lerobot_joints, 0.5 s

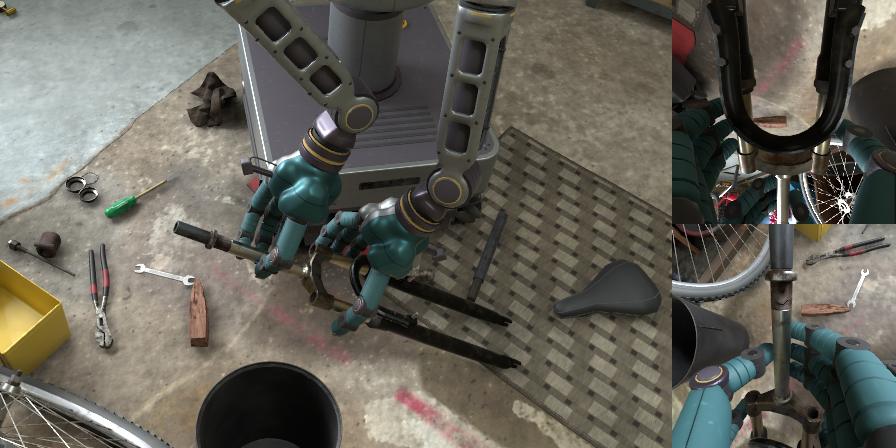R joints 35 98 15 91 44 -65 101, 538 -311 304, 18 -45 -87, -97 4 -22, 12, tips 0 -26 231, 37 13 234, 0 15 235, -37 16 235. L joints -12 118 -24 52 74 32 122, 567 -164 226, -8 -48 -87, 99 -17 0, 158, tips 0 94 232, 37 -92 234, 0 -93 234, -37 -91 235. Torso joints 20. Camera 1372 -420 1402, -62 18 -76, 20 98 7
{"right_j1.pos": 34.8, "right_j2.pos": 97.7, "right_j3.pos": 15.4, "right_j4.pos": 90.9, "right_j5.pos": 43.6, "right_j6.pos": -65.0, "right_j7.pos": 101.1, "right_grip.pos": 6, "right_thumb_x.pos": 0.0, "right_thumb_y.pos": -25.9, "right_thumb_z.pos": 231.1, "right_index_x.pos": 36.8, "right_index_y.pos": 13.4, "right_index_z.pos": 234.1, "right_middle_x.pos": 0.0, "right_middle_y.pos": 14.6, "right_middle_z.pos": 234.7, "right_ring_x.pos": -36.8, "right_ring_y.pos": 16.5, "right_ring_z.pos": 234.6, "left_j1.pos": -11.6, "left_j2.pos": 117.5, "left_j3.pos": -23.9, "left_j4.pos": 51.6, "left_j5.pos": 74.4, "left_j6.pos": 32.2, "left_j7.pos": 122.1, "left_grip.pos": 78, "left_thumb_x.pos": 0.0, "left_thumb_y.pos": 93.8, "left_thumb_z.pos": 231.5, "left_index_x.pos": 36.8, "left_index_y.pos": -92.0, "left_index_z.pos": 234.2, "left_middle_x.pos": 0.0, "left_middle_y.pos": -92.8, "left_middle_z.pos": 234.3, "left_ring_x.pos": -36.8, "left_ring_y.pos": -91.5, "left_ring_z.pos": 234.5, "t1.pos": 20.2}

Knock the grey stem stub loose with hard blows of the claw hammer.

{"right_j1.pos": 34.7, "right_j2.pos": 97.4, "right_j3.pos": 15.5, "right_j4.pos": 91.6, "right_j5.pos": 43.4, "right_j6.pos": -65.4, "right_j7.pos": 101.5, "right_grip.pos": 0, "right_thumb_x.pos": 0.0, "right_thumb_y.pos": -9.2, "right_thumb_z.pos": 225.0, "right_index_x.pos": 36.9, "right_index_y.pos": 3.8, "right_index_z.pos": 230.1, "right_middle_x.pos": 0.0, "right_middle_y.pos": 2.6, "right_middle_z.pos": 229.7, "right_ring_x.pos": -36.9, "right_ring_y.pos": 4.5, "right_ring_z.pos": 229.6, "left_j1.pos": -11.6, "left_j2.pos": 117.5, "left_j3.pos": -23.9, "left_j4.pos": 51.6, "left_j5.pos": 74.4, "left_j6.pos": 32.2, "left_j7.pos": 122.0, "left_grip.pos": 71, "left_thumb_x.pos": 0.0, "left_thumb_y.pos": 88.6, "left_thumb_z.pos": 231.6, "left_index_x.pos": 36.9, "left_index_y.pos": -80.9, "left_index_z.pos": 234.2, "left_middle_x.pos": 0.0, "left_middle_y.pos": -81.9, "left_middle_z.pos": 234.3, "left_ring_x.pos": -36.9, "left_ring_y.pos": -82.3, "left_ring_z.pos": 234.4, "t1.pos": 20.5}
